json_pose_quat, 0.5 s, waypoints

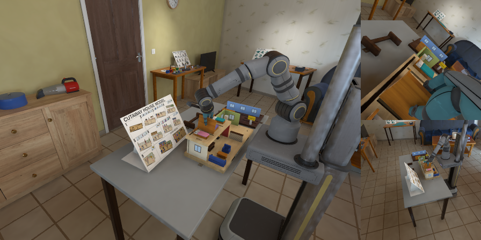R 407 169 179, 7 -2 -100, -3 -100 2, 3, tips 13 32 105, 21 47 106, 5 48 105. Base. Camera 33 958 637, 51 -73 -46, -81 -58 2
{"arm": {"position": [0.407, 0.169, 0.179], "rotation": [0.012, 0.999, -0.015, 0.035], "gripper": 0.003, "thumb": [0.013, 0.032, 0.105], "index": [0.021, 0.047, 0.106], "middle": [0.005, 0.048, 0.105]}, "base": [0.000, 0.000, 0.000]}

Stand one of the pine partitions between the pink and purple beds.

{"arm": {"position": [0.408, 0.169, 0.171], "gripper": 0.000, "thumb": [0.015, 0.045, 0.100], "index": [0.019, 0.040, 0.103], "middle": [0.005, 0.042, 0.102]}, "base": [0.000, 0.001, 0.000]}
